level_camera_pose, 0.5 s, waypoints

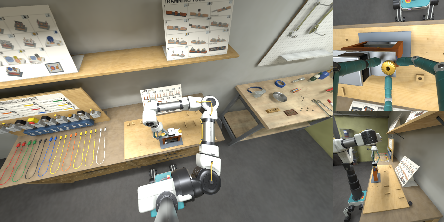R -31 846 321, 24 97 4, -91 20 36, 34, tips 0 -24 199, 20 12 199, -20 11 199. Base. Camera 1074, 0 84 54, 100 0 0
R492712330524597504409520536034t500500500i500500500m500500500 B500500500

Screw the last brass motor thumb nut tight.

R492712330524597505410520539026t500505500i497498500m504498500
